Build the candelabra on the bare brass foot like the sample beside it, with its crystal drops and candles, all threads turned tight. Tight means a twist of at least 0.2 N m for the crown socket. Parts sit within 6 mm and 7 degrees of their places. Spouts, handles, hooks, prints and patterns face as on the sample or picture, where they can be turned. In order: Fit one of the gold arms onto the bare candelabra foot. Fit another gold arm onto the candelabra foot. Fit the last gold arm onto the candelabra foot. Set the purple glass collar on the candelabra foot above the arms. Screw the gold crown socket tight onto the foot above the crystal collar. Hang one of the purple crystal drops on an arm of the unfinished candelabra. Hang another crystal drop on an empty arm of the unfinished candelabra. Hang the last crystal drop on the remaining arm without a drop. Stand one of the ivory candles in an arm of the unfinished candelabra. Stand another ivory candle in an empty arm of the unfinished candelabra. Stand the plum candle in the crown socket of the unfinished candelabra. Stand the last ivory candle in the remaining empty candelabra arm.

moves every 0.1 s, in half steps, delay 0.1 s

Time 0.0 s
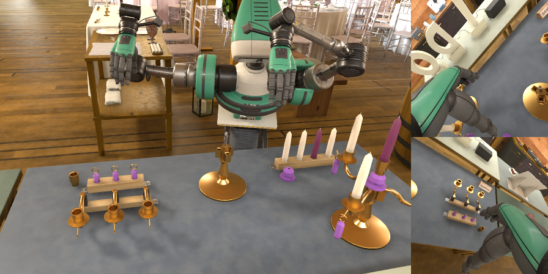C529 R441596526501600500492500400096t515488623i521606624m504606625r487607622l472604602e431614601 L555591482500600500507500600096t515512623i521394624m504394625r487393622l472396602e632577532

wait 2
R500502500e501494510 L500502500e502496501
Re501486519 Le505490503
Re502478529 L500502500e507484504
R502502501e502472533 Le509480505
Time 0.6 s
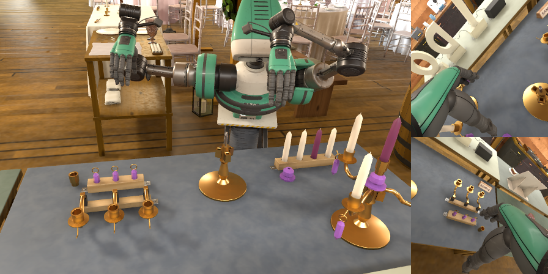C529 R441597526501600500492500400096t515488623i521606624m504606625r487607622l472604602e431613603 L555591482500600500507500600096t515512623i521394624m504394625r487393622l472396602e632576533

Re504468539 Le509476508
Re504464541 Le509472509
Re504462539 Le509472508
Re504456541 L502502501e510468510
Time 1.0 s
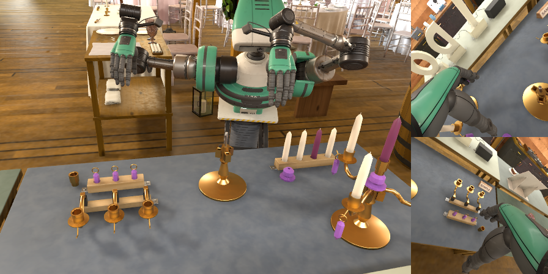C529 R441597526500600500492500400096t515488623i521606624m504606625r487607622l472604602e431606610 L555591482500600500507500600096t515512623i521394624m504394625r487393622l472396602e634571534

Re504456539 Le509468509
R501502503e504458534 Le507468508
Re504456534 L500500500e506464510
Re503458531 Le506466510
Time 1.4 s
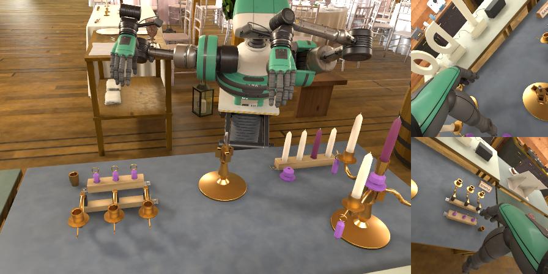C529 R441597526500600500492500400096t515488623i521606624m504606625r487607622l472604602e432597618 L555591482500600500507500600096t515512623i521394624m504394625r487393622l472396602e635564536

R502500501e502462524 Le504470509
Re503468520 L500500500e502474508
Re502474517 Le503478506
R500498500e502480513 L500496500e502480505
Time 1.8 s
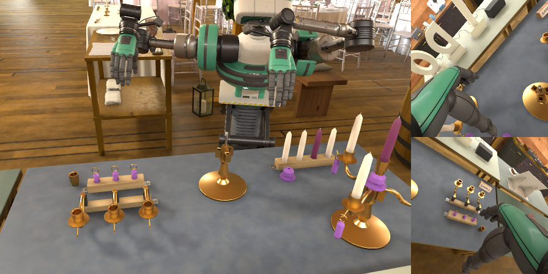C529 R441597526500600500492500400096t515488623i521606624m504606625r487607622l472604602e433589624 L555591482500600500507500600096t515512623i521394624m504394625r487393622l472396602e636558538

Re501482510 Le502484505
L501498503
R500496500
L500498500
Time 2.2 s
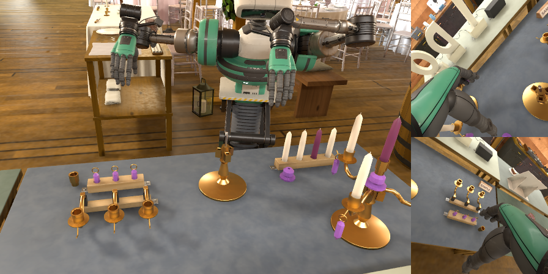C529 R441597526500600500492500400096t515488623i521606624m504606625r487607622l472604602e433585626 L555591482500600500507500600096t515512623i521394624m504394625r487393622l472396602e636554539

hold
hold
hold
L518494512495508502500
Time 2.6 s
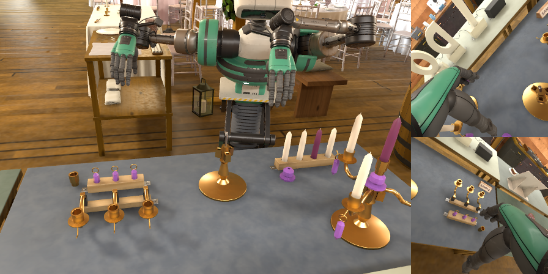C529 R441597526500600500492500400096t515488623i521606624m504606625r487607622l472604602e433586625 L555591482500600500507500600096t515512623i521394624m504394625r487393622l472396602e636555539

L541492525492518502500
L567488540486530504500
L585486552483538506500e623528562
L602484564479546509500e643546592
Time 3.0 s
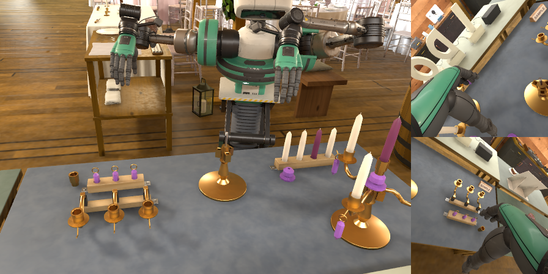C529 R440597526500600500492500400096t515488623i521606624m504606625r487607622l472604602e433586625 L563590487498600494519507598096t515512623i521394624m504394625r487393622l472396602e649557544

L613482572476552510500e642564619
L619486574477554512500e630582644
L620484572481554514500
L621486570482554515500
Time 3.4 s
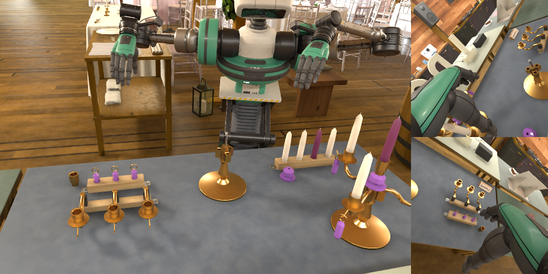C529 R441596526500600500492500400096t515488623i521606624m504606625r487607622l472604602e433585626 L585586500486597479551525582096t515512623i521394624m504394625r487393622l472396602e678569568

L618484568483554518500
L608484561485548519500
L595484551488542518500
L572488540491534516500
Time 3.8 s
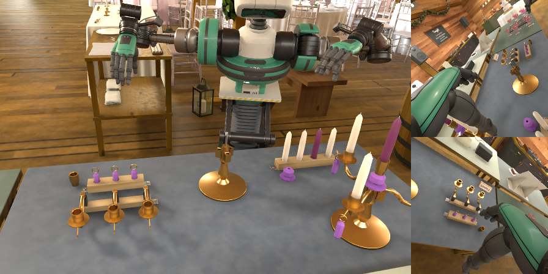C529 R441596526500600500492500400096t515488623i521606624m504606625r487607622l472604602e433585626 L609583515467591475573542554096t515512623i521394624m504394625r487393622l472396602e688585600

L549492527496524511500e494524527
L525496512499514506500
hold
L500498500
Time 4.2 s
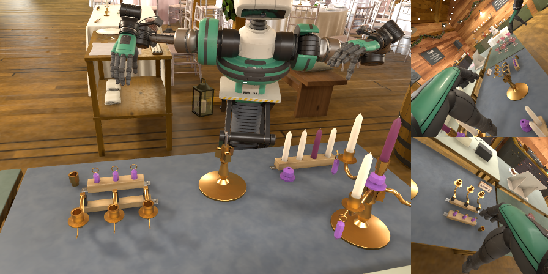C529 R441596526500600500492500400096t515488623i521606624m504606625r487607622l472604602e433585626 L619582521455586477577551538096t515512623i521394624m504394625r487393622l472396602e688590608

L500498500
hold
hold
R500500500 B501496504
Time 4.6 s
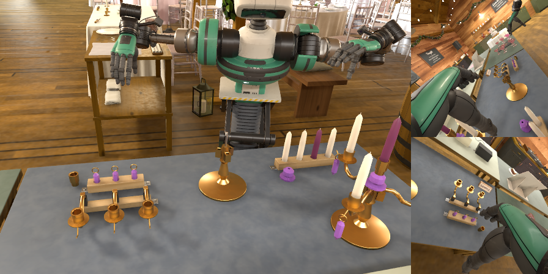C529 R441596526500600500492500400096t515488623i521606624m504606625r487607622l472604602e433585626 L619581521455586478578551538096t515512623i521394624m504394625r487393622l472396602e688590608

B503486516
B506471534
B509458549
B511449559
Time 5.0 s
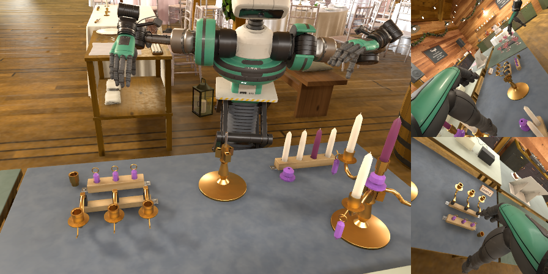C529 R441596517499600500499500400096t515488623i521606624m504606625r487607622l472604602e427585619 L619582524456586475575551543096t515512623i521394624m504394625r487393622l472396602e683590613

B512446562
R499500497501500498500 B512449560
B510457551
B507469538
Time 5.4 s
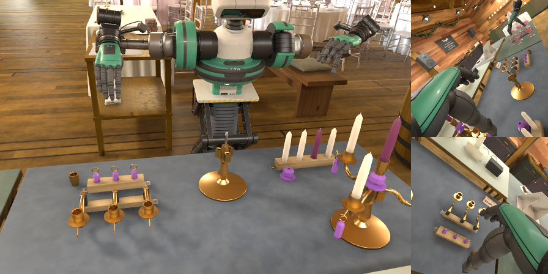C529 R436597493501600500516500401096t515488623i521606624m504606625r487607622l472604602e407585591 L611581531462586468566550555096t515512623i521394624m504394625r487393622l472396602e660590630

B504484520
hold
hold
R507496504
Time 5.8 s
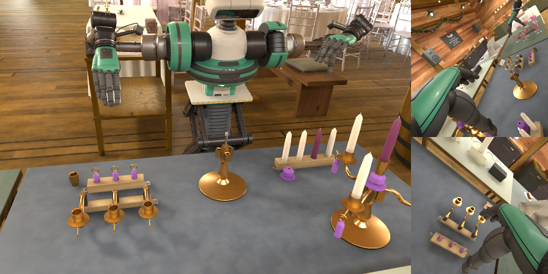C529 R437597486501600500521500402096t515488623i521606624m504606625r487607622l472604602e401585578 L610581533463586466563550559096t515512623i521394624m504394625r487393622l472396602e650590636

hold
hold
hold
hold
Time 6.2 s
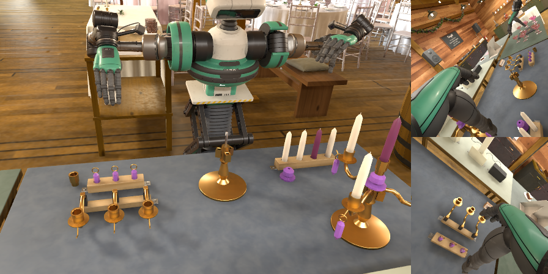C529 R438597486501600500521500402096t515488623i521606624m504606625r487607622l472604602e401585579 L610581533463586466563550559096t515512623i521394624m504394625r487393622l472396602e651590636

hold
hold
Rr500498500
Ri501500500m501500500r500475500l501490505
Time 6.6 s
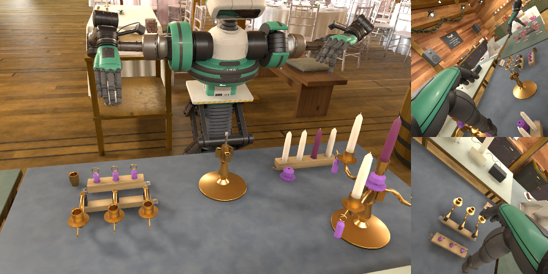C529 R438596486501600500521500402096t515488623i521606624m504606625r487607622l472604602e401585579 L610581533463586466563551559096t515512623i521394624m504394625r487393622l472396602e651590636

Ri502500500m502500500r501445484l504460505
Ri502500500r502441459l507438483
Rr502463446l506449456
Rr501488463l503477457
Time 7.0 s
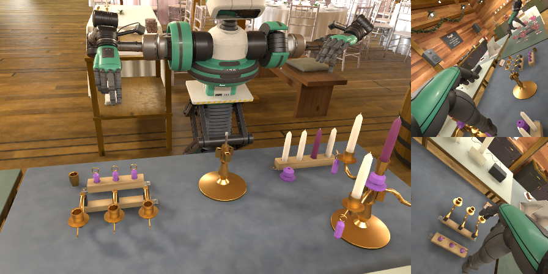C529 R438596486501600500521500402096t515488623i523605624m506606625r489544593l477549598e401585579 L610581533463586466563551559096t515512623i521394624m504394625r487393622l472396602e651590636

Rr501499485l500498474
Rr501500496l500500494
R499502497500502500500t500503501i500494501m500497500l500500496
R494512483501508498500t500509501i500488501m500491500r500500499
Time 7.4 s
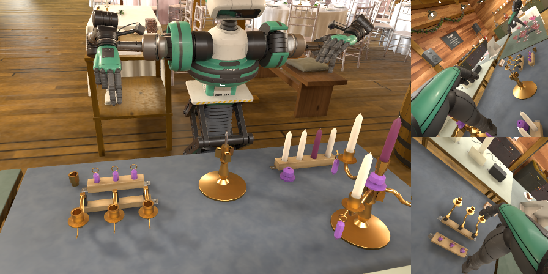C529 R438596486501600500521500402096t515488623i523605624m506606625r490540567l478538562e401585579 L610581533463586466563550559096t515512623i521394624m504394625r487393622l472396602e651590636

R488526464500516496500t500511501i501486501m500488500
R483540440500526496500t500511500i501488500m500488500e501506469
R478550424501534494500t500512500i500489500m500488500
R476560408500540491500t500512500i500496500m500488500
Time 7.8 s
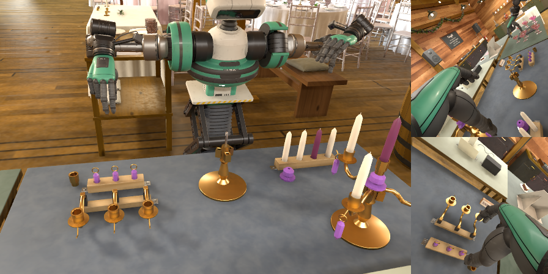C529 R435603477504600501507500400075t515501624i524588626m506593625r490540566l478539560e402586575 L610582533463586466563551559096t515512623i521394624m504394625r487393622l472396602e651590636

R473568400499546490500t500507500i500496500m501495500
R473574398499548490500t500501500i500500499
R473572398498548492500t500511499i499493499m500495499r500500499l501501499e524480429
R471572397496548491500t500502500i500499500m500497500r499500500l501500500
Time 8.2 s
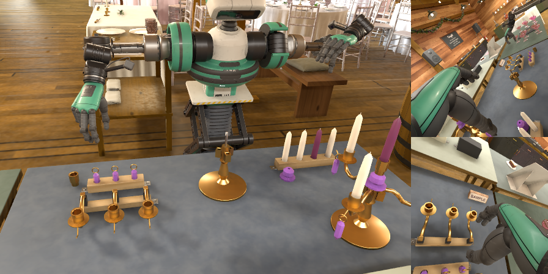C529 R430618456511599499475502403060t515509624i524584625m507585625r490540566l478539560e405584562 L610581533463586466563551559096t515512623i521394624m504394625r487393622l472396602e651590636

R471572397495550493500t500512499i500494500m500494499r500500499l500500499
R471578397495550493500t500496500i500502500m500501500r500500501l500500501
R473572398495548493500e568460403
R473564409495544493500e589436403
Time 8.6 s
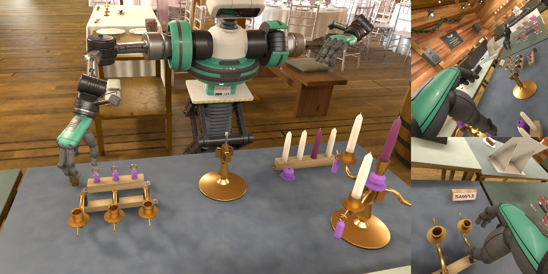C529 R424633434516598493443503418050t515516624i523580625m506581625r490540566l479539559e413580545 L610581533463586466563550559096t515512623i521394624m504394625r487393622l472396602e650589636

R469548421493540496500e596452410
R476532448491526500500r500500499e570484436
R490540481497512501500e537510466
R497520494
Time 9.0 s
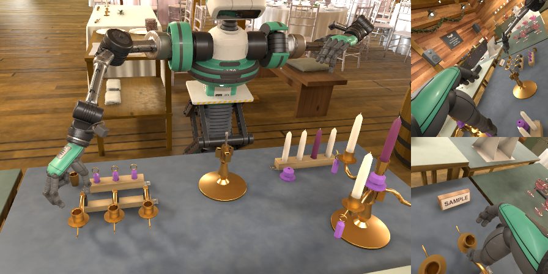C529 R420644421517598486427503432056t515511624i523582625m506582625r490540566l479539560e430573528 L611582533463586466563550559096t515512623i521394624m504394625r487393622l472396602e651590636

hold
R500500500
hold
R500502500t500504500i500497500m500497500
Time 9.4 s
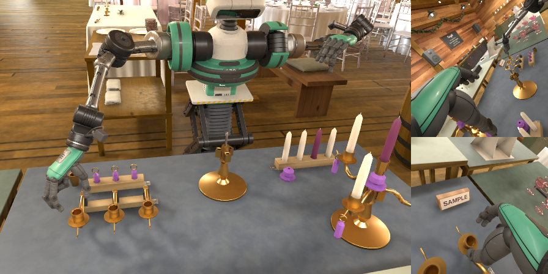C529 R420646420517598485426503432056t515511624i523582625m506582625r490540566l479539560e432574526 L610581533463586466563551559096t515512623i521394624m504394625r487393622l472396602e651590636

R499516502497500501500t500506500i500495500m500495500
R498530503
R498542503t500504500i500495500m500496500
R499544502499502502500t500504500i500496500m500496500
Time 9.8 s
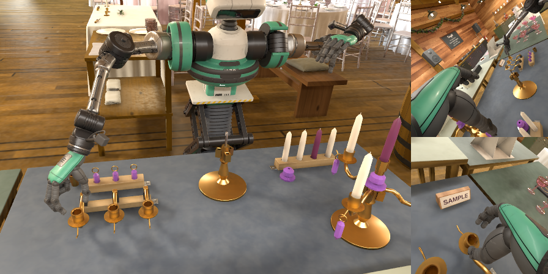C529 R420650420516597484426501432046t515516624i523578625m506578625r490540566l479539560e432575526 L610581533463586466563551559096t515512623i521394624m504394625r487393622l472396602e651590636

R500540500i500496500m500496500
R500530500t500503500i500496500m500496500
R500516500t500503500m500496500
Rt500503500i500496500m500496500
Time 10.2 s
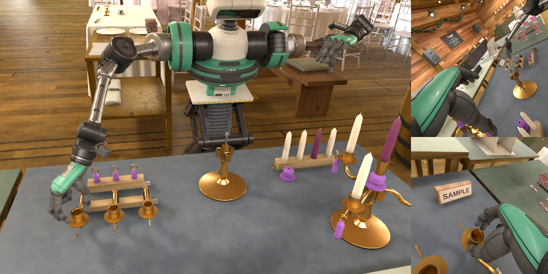C529 R420658420516597484426501433038t515520624i523573625m506573625r490540566l479539560e434579524 L610581533463586466563550559096t515512623i521394624m504394625r487393622l472396602e651590636

Rt499500500m500496500
Rt500499500i500497500m500496500
Ri500497500m500496500
Rt500499500i500497500m500496500
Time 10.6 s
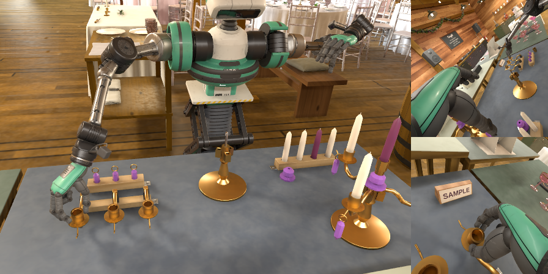C529 R420658420516597484426501433033t515520624i523569625m506568625r490540566l479539560e434579524 L610581533463586466563551559096t515512623i521394624m504394625r487393622l472396602e651590636

Ri500497500m500496500
Ri500497500m500496500
Ri500497500m500496500
Ri500497500m500496500
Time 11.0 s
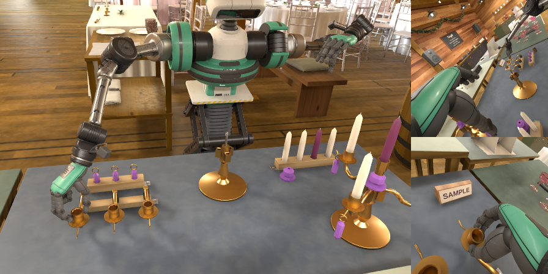C529 R420658420516597484426501433030t515519624i523565625m506563625r490540566l479539560e434579524 L610581533463586466563551559096t515512623i521394624m504394625r487393622l472396602e651590636

Ri500497500m500501500
Ri500497500m500501500
Ri500496500
Rt500506500i500499500m500498500l500500499
Rt501514498i499496499m500494498r500501498l500500497
Rt501517497i499495498m500493497r500500497l501500497
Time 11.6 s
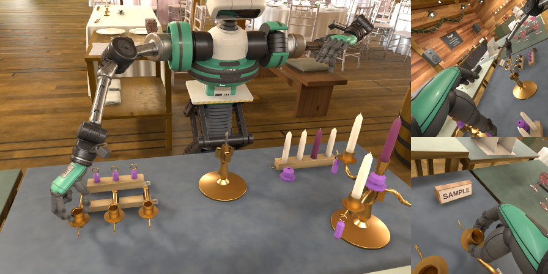C529 R420658420515597484426501433027t515520624i524562625m506562625r490540566l478539560e434579524 L610581533463586466563550559096t515512623i521394624m504394625r487393622l472396602e651590636

Ri499493497r500500497
Rt502516497i499491497m499491497r500500497l501501497
Rr500500497
Rm499492498r500500497l500500498
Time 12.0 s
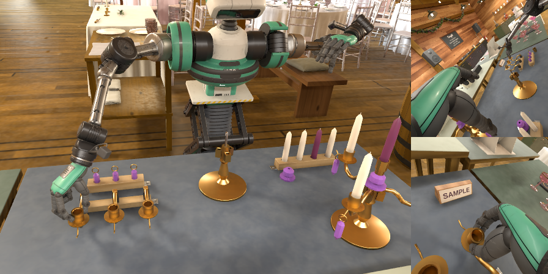C529 R420658420516597484426501433024t515522624i523562625m506561625r490540562l479540556e434579524 L610581533463586466563551559096t515512623i521394624m504394625r487393622l472396602e651590636

Rr500500497l500500498
hold
R500494500r500501497l500501498
R500478500
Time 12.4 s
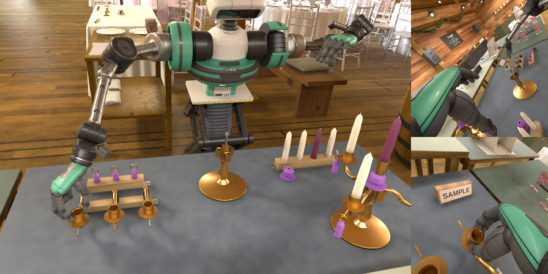C529 R420658420516597484426501433024t515522625i524561625m506560625r490540559l479540553e434579524 L610581533463586466563550559096t515512623i521394624m504394625r487393622l472396602e651590636

R504458505500496500500
R518446526498488499500t502519495m500492496r500501499l500501499
R535446552498476499500t503521495i499491497m500491496
R554454583501464498500t503523494i498489496m500490495r499501499l500501499
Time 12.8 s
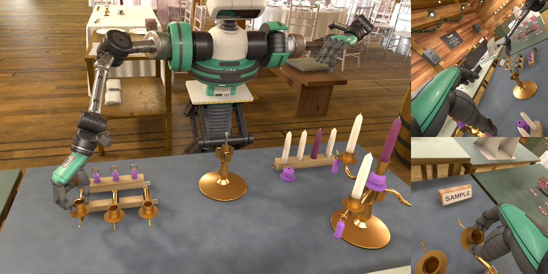C529 R422649424516597484430500429024t514523624i524563625m506562626r490542557l478541552e430574528 L610581533463586466563550559096t515512623i521394624m504394625r487393622l472396602e651590636

R576466606502454497500t503517495i497482494m500483492r499501499
R598472619500448496500t501508497i495473494m500479491
R609472625502444497500t500502500m500495498
R596464602499448497500t500503500i498483496m500498501r500501500
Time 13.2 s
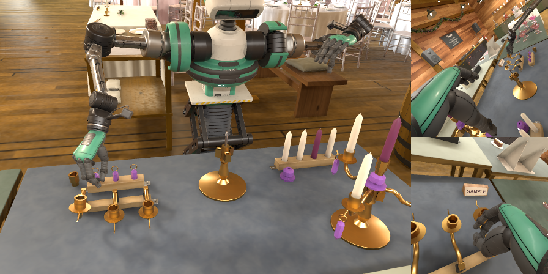C529 R436643444521597489455499411000t517543619i523557624m505550620r490542556l478542551e413571547 L610581533463586466563550559096t515512623i521394624m504394625r487393622l472396602e650590636

R556484556501466498500t498486505i501506503m501507505r500499505l501498504
Rt498491505i501502503m501502504r500498510l501497509
R498506499t498494504i501500502m501500503
Rt499503501i501495500m500496501r500499505
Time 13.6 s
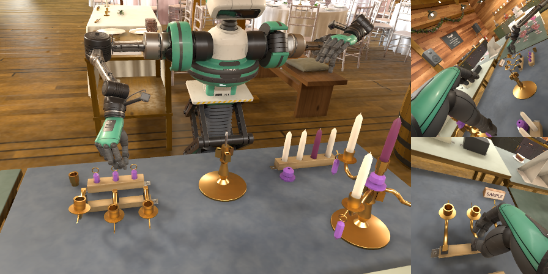C529 R446640454523597493474500404007t515533624i523557626m506554625r490541563l479539557e406581559 L610581533463586466563550559096t515512623i521394624m504394625r487393622l472396602e651590636

Rt500507500i500494500
Rt500507500
Rt500506500
Rt501506498i499497498m500498498
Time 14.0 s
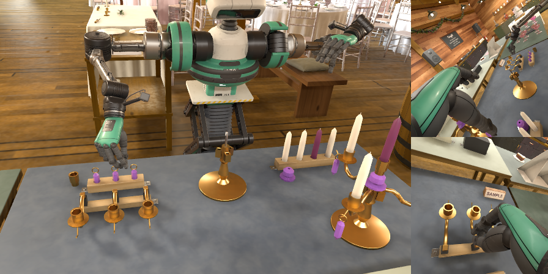C529 R446639454523597494474500403000t515539625i524551626m506551626r490540566l479539560e406581559 L610581533463586466563551559096t515512623i521394624m504394625r487393622l472396602e651590636

R498500499t501510496i499495498m500496497r500500498l500500498
R490496497499502502500t501507497i499497498m500497498r500500497l501500497
R476494494497506501500t500504499i500498500m500498500r500500497
R462494490496510500500t500503499r500500497l501501497
